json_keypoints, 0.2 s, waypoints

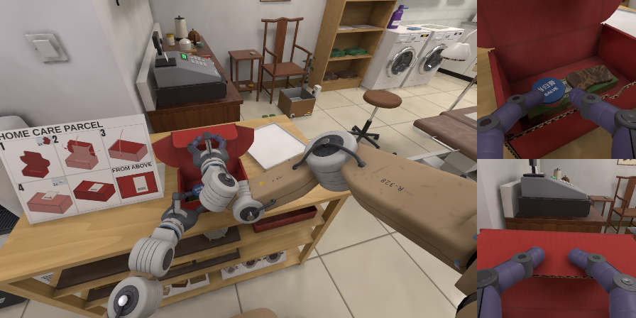R 584 -52 229, 99 -1 -12, -1 -100 0, 24, tips 0 -20 146, 0 20 146. L 486 13 85, 84 -40 -37, -43 -90 1, 24, tips 0 21 146, 0 -20 146. Base. Camera 100 -22 583, 71 -20 -68, -27 -96 0
{"right": {"points": [464.9, -50.1, 243.4, 584.3, -29.8, 228.5, 583.7, -73.6, 228.5], "thumb": [0.0, -20.4, 145.9], "index": [0.0, 20.0, 146.5]}, "left": {"points": [386.0, 61.0, 129.1, 476.9, -7.2, 84.7, 495.9, 32.7, 84.4], "thumb": [0.0, 20.7, 146.1], "index": [0.0, -20.2, 146.4]}, "base": [0.0, 0.0, 0.000]}

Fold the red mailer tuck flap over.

{"right": {"points": [469.9, -50.9, 247.3, 587.1, -30.2, 220.6, 586.7, -74.0, 220.6], "thumb": [0.0, -20.4, 145.7], "index": [0.0, 19.5, 146.7]}, "left": {"points": [385.8, 61.3, 126.4, 476.5, -6.8, 81.3, 495.7, 33.4, 81.2], "thumb": [0.0, 20.7, 146.2], "index": [0.0, -20.4, 147.1]}, "base": [0.1, 0.2, 0.000]}
